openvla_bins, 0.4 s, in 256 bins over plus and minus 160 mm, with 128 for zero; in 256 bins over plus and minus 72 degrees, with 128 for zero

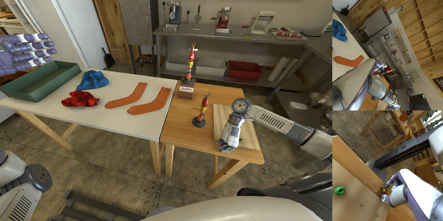R 281 183 613, -26 62 74, -20 71 -67, 9, tips 15 29 125, 16 64 125, 6 43 74, -10 40 66, -21 39 59. L -293 -146 258, 97 -22 11, 22 56 -80, 96, tips 15 12 123, 21 -106 124, 4 -106 125, -13 -107 122, -28 -104 102. Camera 1387, 0 -69 -73

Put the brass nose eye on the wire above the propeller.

128 128 128 128 128 128 3 128 133 127 128 124 128 128 128 128 128 128 128 128 128 128 128 128 128 128 128 128 255 128 128 128 128 128 128 128 128 128 128 128 128 128 128 128
